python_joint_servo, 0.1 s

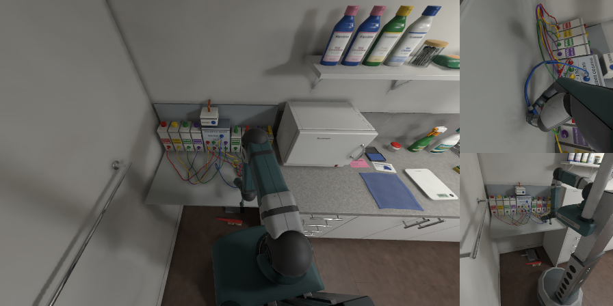R joints 0 72 120 -63 -47, 513 -12 864, 36 -44 -83, 81 59 4, 3, tips 15 35 123, 15 60 126, 7 45 63. Torso joints 842. Base. Head -10 49. Camera 15 160 1790, 64 -11 -76, -17 -99 0
arm.servo_j([-0.004, 1.257, 2.099, -1.093, -0.820])
arm.gripper.move(0.003)
arm.move_thumb(0.015, 0.035, 0.123)
arm.move_index(0.015, 0.060, 0.126)
arm.move_middle(0.007, 0.045, 0.063)
torso.move(0.842)
base.move(0.000, 0.000, 0.000)
head.move(-0.170, 0.861)

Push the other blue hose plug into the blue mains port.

arm.servo_j([-0.010, 1.308, 2.079, -1.188, -0.930])
arm.gripper.move(0.000)
arm.move_thumb(0.018, 0.042, 0.121)
arm.move_index(0.017, 0.050, 0.123)
